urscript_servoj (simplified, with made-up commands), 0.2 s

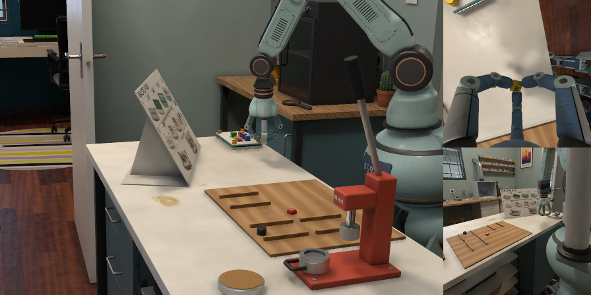R joints 37 31 119 -2 26 -165, 306 -274 63, -7 -6 -100, -64 77 0, 18, tips 0 -17 132, 15 8 132, -15 8 133. Torso joints 285. Base. Camera 1094 1587 590, -32 -91 -26, -95 32 2
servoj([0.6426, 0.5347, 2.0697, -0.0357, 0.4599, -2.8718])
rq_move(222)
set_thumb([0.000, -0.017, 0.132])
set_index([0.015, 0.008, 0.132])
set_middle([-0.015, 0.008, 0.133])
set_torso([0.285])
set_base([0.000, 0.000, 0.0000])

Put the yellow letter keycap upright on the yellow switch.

servoj([0.6835, 0.5840, 1.9704, -0.1283, 0.5043, -2.9976])
rq_move(249)
set_thumb([0.000, -0.014, 0.131])
set_index([0.012, 0.007, 0.131])
set_middle([-0.011, 0.007, 0.130])
